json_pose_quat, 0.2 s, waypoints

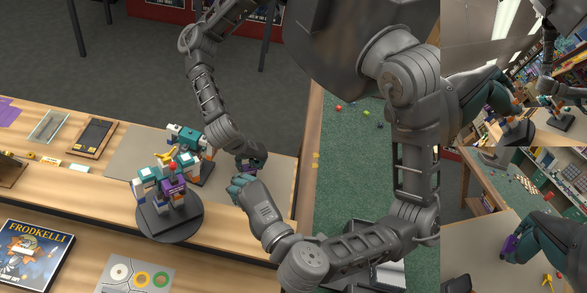R 203 6 49, 0 1 -100, -98 19 0, 25, tips 15 18 124, 16 73 125, 6 43 66, -10 41 58. L 378 212 293, 8 -76 -64, -6 64 -77, 21, tips 14 -21 125, 16 -72 126, 6 -43 75, -10 -40 66. Base. Camera 659 606 979, -33 -57 -75, -90 44 6
{"right": {"position": [0.203, 0.006, 0.049], "rotation": [0.005, -0.638, 0.770, 0.002], "gripper": 0.025, "thumb": [0.015, 0.018, 0.124], "index": [0.016, 0.073, 0.125], "middle": [0.006, 0.043, 0.066], "ring": [-0.010, 0.041, 0.058]}, "left": {"position": [0.378, 0.212, 0.293], "rotation": [0.022, -0.045, 0.905, -0.423], "gripper": 0.021, "thumb": [0.014, -0.021, 0.125], "index": [0.016, -0.072, 0.126], "middle": [0.006, -0.043, 0.075], "ring": [-0.010, -0.040, 0.066]}, "base": [0.000, 0.000, 0.000]}

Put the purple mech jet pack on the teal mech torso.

{"right": {"position": [0.208, 0.010, 0.075], "gripper": 0.010, "thumb": [0.016, 0.036, 0.121], "index": [0.017, 0.056, 0.121], "middle": [0.006, 0.043, 0.065], "ring": [-0.010, 0.041, 0.057]}, "left": {"position": [0.378, 0.212, 0.294], "thumb": [0.015, -0.020, 0.124], "index": [0.015, -0.071, 0.125]}}
